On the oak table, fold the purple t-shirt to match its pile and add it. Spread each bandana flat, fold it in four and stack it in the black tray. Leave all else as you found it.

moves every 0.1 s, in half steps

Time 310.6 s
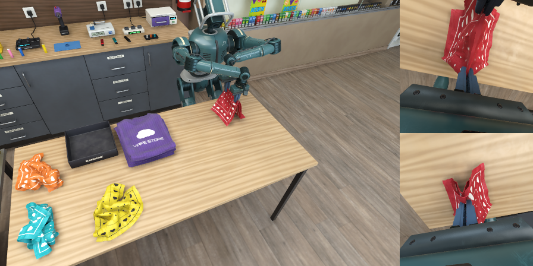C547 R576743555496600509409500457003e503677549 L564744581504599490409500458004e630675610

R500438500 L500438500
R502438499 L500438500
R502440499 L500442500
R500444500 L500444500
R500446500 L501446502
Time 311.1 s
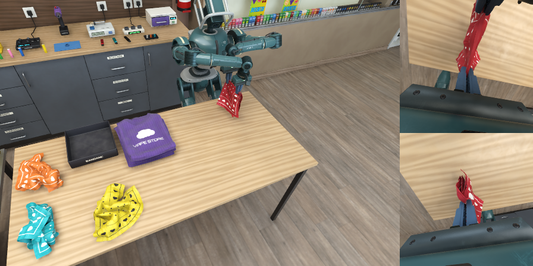C547 R576727555496599509409500458003e502670551 L563727581504599490409499458004e630668614

R500448500 L501448502
R501452502 L500452500
R502456499 L498456501
R499460498 L498462501501500497500
R499466498 L500468500e493480508
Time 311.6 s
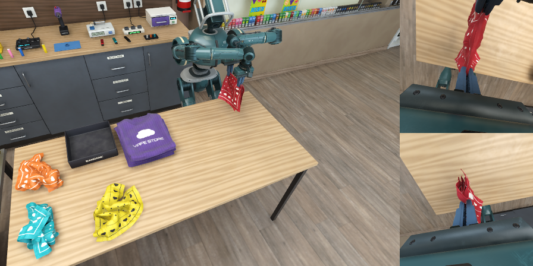C547 R576714555495599509410500457003e503665553 L563714581504599490409500458004e629663616

R502480499 L500480500
hold
hold
hold
hold
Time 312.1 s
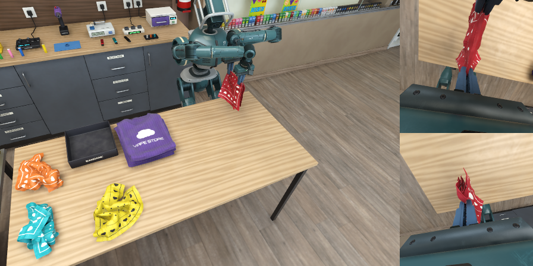C547 R576711555495599509410500457003e503664554 L563712581505599490409500458004e629661617

hold
hold
hold
hold
hold
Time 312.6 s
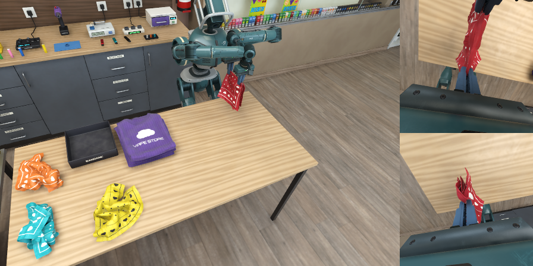C547 R576711555495599509410500457003e503664554 L563712581505599490409500458004e629661617

hold
hold
hold
hold
hold
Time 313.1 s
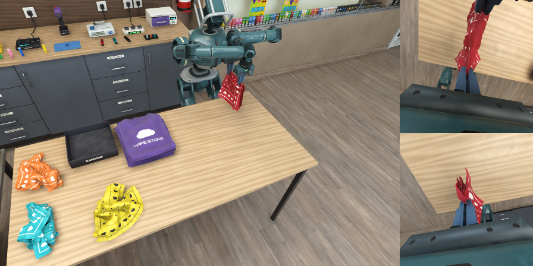C547 R576712555495599509410500457003e503664554 L563712581505599490409500458004e629661617

hold
hold
hold
hold
hold
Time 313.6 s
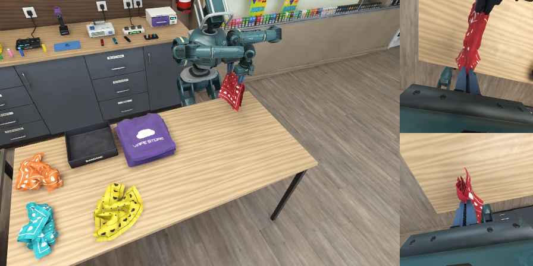C547 R576711555495599509410500457003e503664554 L563712581505599490409500458004e629661617

hold
hold
hold
hold
hold
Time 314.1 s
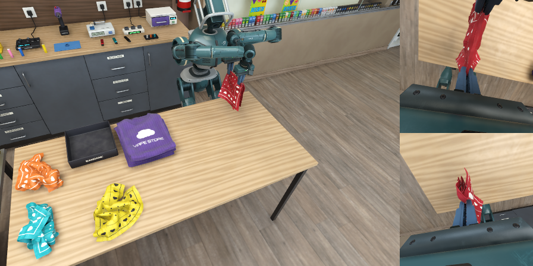C547 R576711555495599509410500457003e503664554 L563712581505599490409500458004e629661617

R509510504 L510512506
R521522510 L521522510
R531532513 L530530514
R534534514 L535534516
R535538516e534510509 L535538516
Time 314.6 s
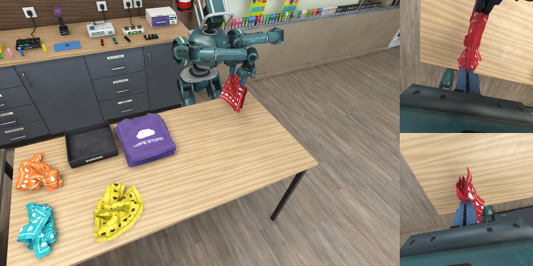C547 R582718557495599509410500457003e509667555 L569718584505599490409500458004e635665620

R537538515 L536538517
R537538515 L536538517
R535536516 L535536516
R530532514 L530532514
R523524510 L524524512
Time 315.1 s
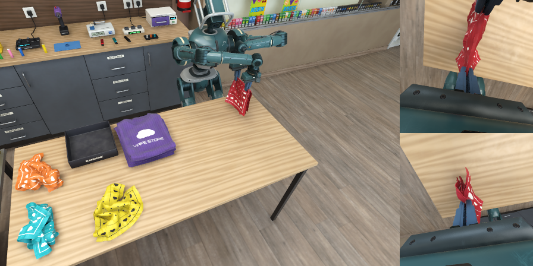C547 R591728562495599509409500457003e518671558 L579728588505599491409500458004e643672626

R514514506 L513514507
hold
L500500500
hold
hold
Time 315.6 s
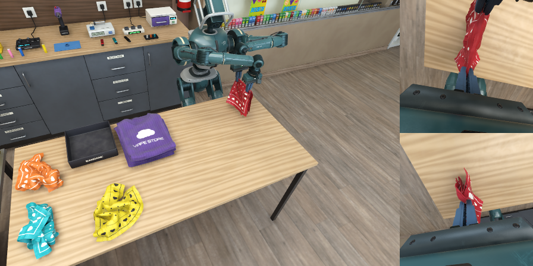C547 R593729562496599509409500458003e520672558 L580730589505599491409500458004e645673627

hold
hold
B500498500
B500496500
B500494500
